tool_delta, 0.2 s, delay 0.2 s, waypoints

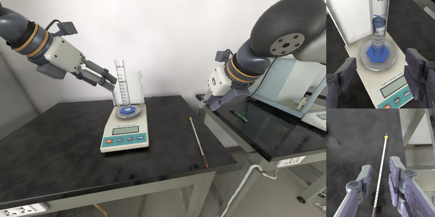R 149 157 325, -6 78 62, 99 -2 12, 25. L -201 94 350, 29 68 68, 93 -4 -35, 70. Camera 341, 0 48 88, 100 0 0

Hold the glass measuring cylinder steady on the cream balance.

R495498520490507515500 L514497523505498500500
